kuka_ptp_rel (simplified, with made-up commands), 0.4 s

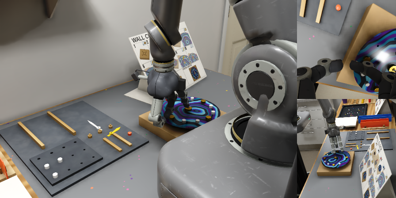R joints 2 27 -13 132 0 22 41, 448 -116 89, 4 -8 -100, 41 -91 8, 13, tips 0 -19 158, 30 113 166, 0 17 160, -30 111 168. Torso joints 798. Base. Camera -107 379 529, 71 -55 -44, -62 -79 -1

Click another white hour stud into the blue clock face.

PTP_REL {A1 -18.34, A2 4.15, A3 -4.67, A4 -5.34, A5 5.24, A6 5.61, A7 22.52}
GRIP(12.7)
SET_index({index_x 0.0, index_y 8.3, index_z -7.2})
SET_ring({ring_x 0.0, ring_y 10.9, ring_z -7.4})
